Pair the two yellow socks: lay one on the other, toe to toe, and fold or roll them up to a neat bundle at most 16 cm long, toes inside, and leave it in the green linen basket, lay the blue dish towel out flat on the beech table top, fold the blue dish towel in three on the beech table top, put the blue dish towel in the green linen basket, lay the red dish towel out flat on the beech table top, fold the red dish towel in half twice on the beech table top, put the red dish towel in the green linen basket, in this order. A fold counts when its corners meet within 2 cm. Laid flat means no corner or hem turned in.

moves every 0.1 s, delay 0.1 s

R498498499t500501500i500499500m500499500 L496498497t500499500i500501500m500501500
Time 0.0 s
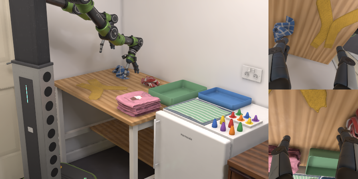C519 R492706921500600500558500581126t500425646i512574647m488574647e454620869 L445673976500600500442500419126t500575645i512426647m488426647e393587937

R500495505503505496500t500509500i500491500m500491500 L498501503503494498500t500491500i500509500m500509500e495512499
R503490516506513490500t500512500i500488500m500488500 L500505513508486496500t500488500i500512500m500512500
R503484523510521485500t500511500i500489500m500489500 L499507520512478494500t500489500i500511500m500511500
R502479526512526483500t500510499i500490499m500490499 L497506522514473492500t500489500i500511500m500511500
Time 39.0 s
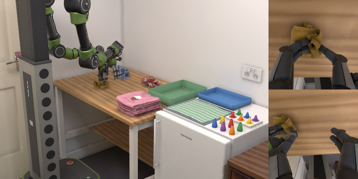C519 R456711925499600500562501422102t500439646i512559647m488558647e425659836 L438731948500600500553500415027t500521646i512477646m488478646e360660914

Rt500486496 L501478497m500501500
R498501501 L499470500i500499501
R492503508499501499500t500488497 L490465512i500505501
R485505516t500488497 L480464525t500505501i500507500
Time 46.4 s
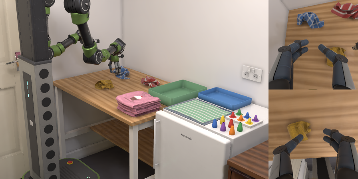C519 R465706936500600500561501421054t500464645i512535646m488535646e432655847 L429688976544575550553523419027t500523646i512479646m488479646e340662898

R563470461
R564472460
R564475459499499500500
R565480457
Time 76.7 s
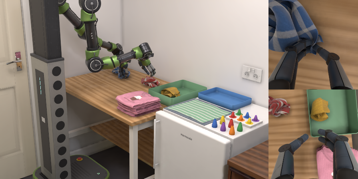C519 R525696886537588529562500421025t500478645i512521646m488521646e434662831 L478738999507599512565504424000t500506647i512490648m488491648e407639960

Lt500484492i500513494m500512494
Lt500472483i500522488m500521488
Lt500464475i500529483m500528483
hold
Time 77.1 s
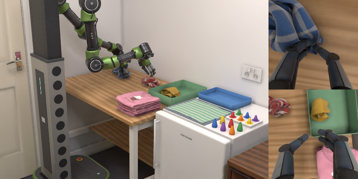C519 R525696886537588529562500421025t500478645i512521646m488521646e434662831 L478738999507599512565504424000t500505646i512492648m488493647e407639960

Lt500466476
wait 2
R498500498 L500490496502501498500
R496500497501500499500 L500480492504503495500
R494501496 L500471488506504493500
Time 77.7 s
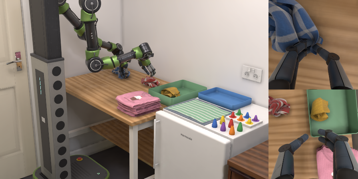C519 R525696886537588529562500421025t500478645i512521646m488521646e433662831 L478736999509599513564504423000t500505646i512492648m488493647e404642956

R493501496 L500467486507504492500
R492501495501500499500 L500461484509504490500
R491502494501500499500 L502449479512506487500
R489503492501500498500 L503438475514507485500
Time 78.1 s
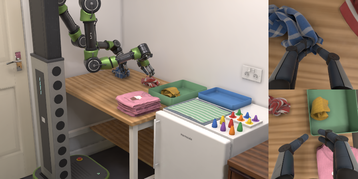C519 R523697884538587530562500421025t500478645i512521646m488521646e430662830 L479724999520595522560505421000t500505646i512492648m488493647e393652945

R488503491502500498500 L503430472516508483500
R487503491502500498500 L503427469517509482500
R486503491502500498500 L504427467517509481500
R487503492 L505430464516509481500
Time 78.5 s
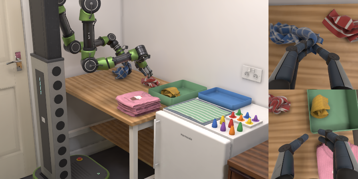C519 R518698881540586532562500421025t500478645i512521646m488521646e425662829 L481698989543583537553509416000t500505646i512492648m488493647e381659932

R488503493501500498500 L507434459512509482500
R489502493501500498500 L508439453509509483500
R489502494 L510443447506508484500
R489501494502500498500 L511447442504508484500
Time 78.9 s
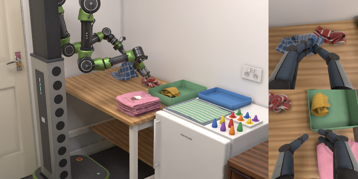C519 R516699879542585533562500421025t500478645i512521646m488521646e420661827 L484681976559571540548509413000t500505646i512492648m488493647e373661924

R489501494 L512450440503508484500
R489501494 L512451439503508485500
R490501494501500499500 L511452439502508485500
R490501495501500498500 L511452439502508485500
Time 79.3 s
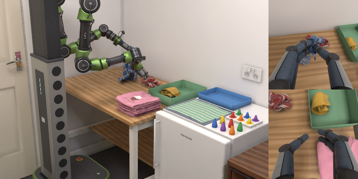C519 R512699878543584534562500421025t500478645i512521646m488521646e415661827 L488665957572558537542505409000t500505646i512492648m488493647e367662919

R490500495 L511452440502508485500
R490500495501500498500 L512453440503508485500
R489501494 L512453440503508485500
R491500495501500499500 L510459448502507487500
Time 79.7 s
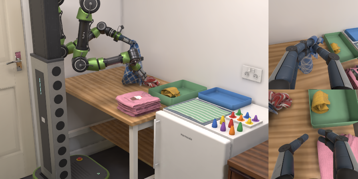C519 R509699876545582535562500421025t500478645i512521646m488521646e411660826 L493649937584545532535502406000t500505646i512492648m488493647e365662917

R493500497501500499500 L506472465501505491500
hold
hold
hold
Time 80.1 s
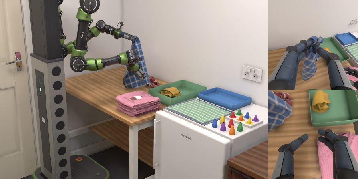C519 R508700875545582535562500421025t500478645i512521646m488521646e409659826 L495642929588538528531500405000t500505646i512492648m488493647e365662917

hold
hold
hold
hold
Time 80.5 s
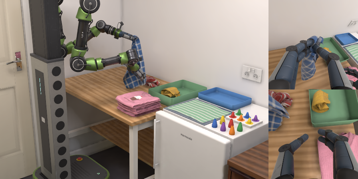C519 R508700875545582535562500421025t500478645i512521646m488521646e409659826 L495642929588538528531500405000t500504646i512492648m488493647e365662917

hold
hold
hold
hold
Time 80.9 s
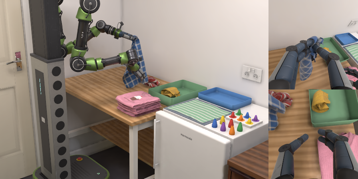C519 R508700875545582535562500421025t500478645i512521646m488521646e409659826 L495642929588538528531500405000t500504646i512492648m488493647e365662917

hold
hold
B492500500
B478500500
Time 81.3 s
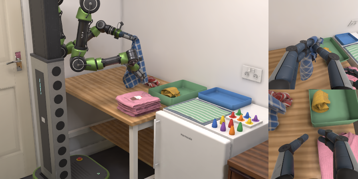C519 R508700875545582535562500421025t500478645i512521646m488521646e408659825 L494643928588538528531500405000t500504646i512492648m488493647e364662917

B464500500
B456500499
B457500499
B467500500
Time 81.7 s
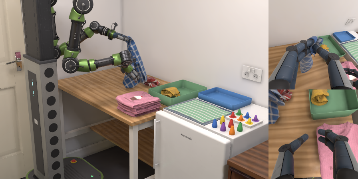C519 R491699862546581536561500421025t500478645i512521646m488521646e394659815 L477641914588537528530500405000t500505646i512492648m488493647e350662906

B485500500
hold
hold
hold
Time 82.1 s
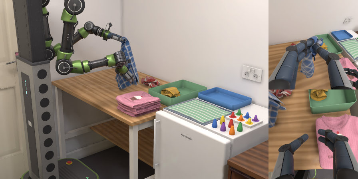C519 R491700862545582535561500421025t500478645i512521646m488521646e392660812 L478643915588538528531500405000t500505646i512492648m488493647e349662904

R497498498
hold
hold
hold
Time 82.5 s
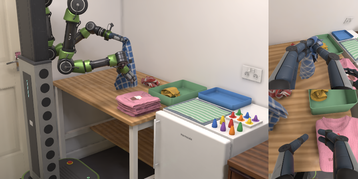C519 R490699861545582536561500421025t500478645i512521646m488521646e391659813 L477642914588538528530500405000t500505646i512492648m488493647e348662904

hold
hold
hold
hold
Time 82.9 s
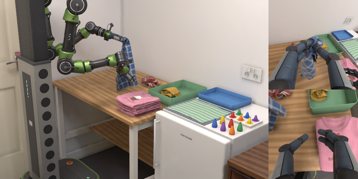C519 R491700862545582535561500421025t500478645i512521646m488521646e392659813 L478642915588538528530500405000t500505646i512492648m488493647e348662904

hold
hold
hold
L503479490501500498500
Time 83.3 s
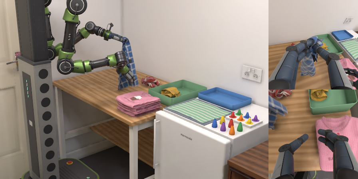C519 R491699861545582535561500421025t500478645i512521646m488521646e392659813 L477642915588538528530500405000t500505646i512492648m488493647e348662904

L504460482501500497500
L496458483500500499500
L485474493499499502500
L473503509498499506500
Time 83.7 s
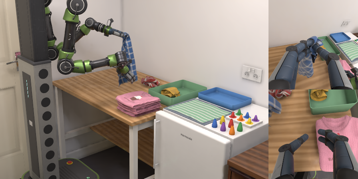C519 R491700862545582535561500421025t500478645i512521646m488521646e392659813 L477632911588537528531500405000t500505646i512492648m488493647e353662904

L467527523497500509500
L463544532497500511500
R498500501 L462551536496500511500
R496501506 L462553538496500511500
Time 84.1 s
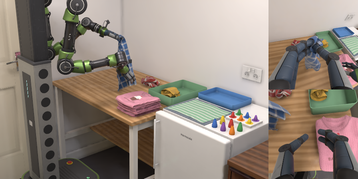C519 R491700862545582535561500421025t500478645i512521646m488521646e392659813 L466643919584547527531500405000t500505646i512492648m488493647e343662903

R493502512499500501500 L463553538496500511500
R487505522498500502500 L463553539495501511500
R482507531498500503500 L463552540495501511500
R478509537497500503500 L462551541494501511500
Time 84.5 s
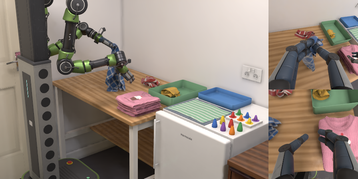C519 R488701868544583534561500421025t500478645i512521646m488521646e392659810 L455661932578558523530499405000t500505646i512492648m488493647e336661898

R476509540497500504500 L462551541494500511500
R475509541497500504500 L462551542494500512500
R475509541498500504500 L463551542495501512500
R475509541498499504500 L463550542495501512500
